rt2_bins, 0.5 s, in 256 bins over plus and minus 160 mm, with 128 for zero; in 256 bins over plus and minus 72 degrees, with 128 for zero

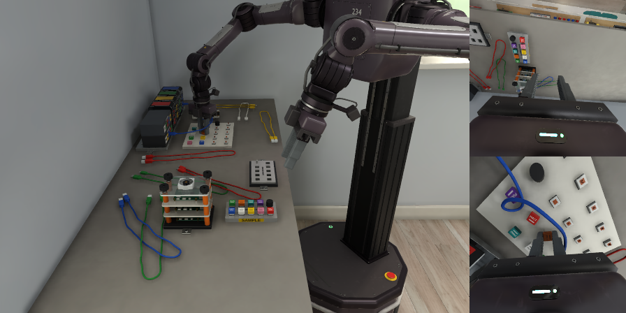R 469 -418 23, 0 0 -100, -49 87 0, 18. L 555 294 249, 34 -17 -93, 47 88 1, 40. Base. Camera 989 882 640, -40 -79 -47, -88 47 -3

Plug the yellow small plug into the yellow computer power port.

0 127 128 129 128 128 135 228 128 128 128 128 128 128 162 128 128 128
